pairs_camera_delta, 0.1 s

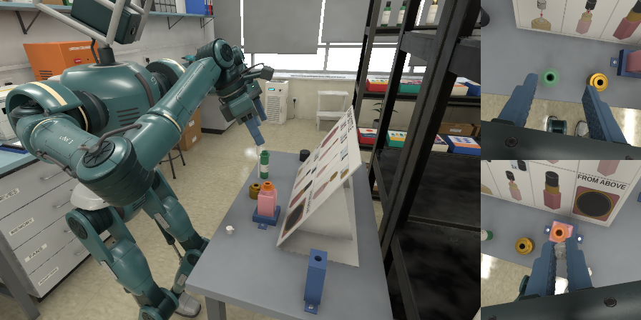R 44 -53 628, 46 76 46, 15 45 -88, 13. L 65 -132 848, 42 87 26, -41 44 -80, 51. Base. Camera 499, -3 -89 -46

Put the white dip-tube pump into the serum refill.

R: position x=+8 y=+1 z=+5 grip=-13 | L: position x=+0 y=+0 z=+0 | base forward=+0 left=+0 turn_left=+0.0
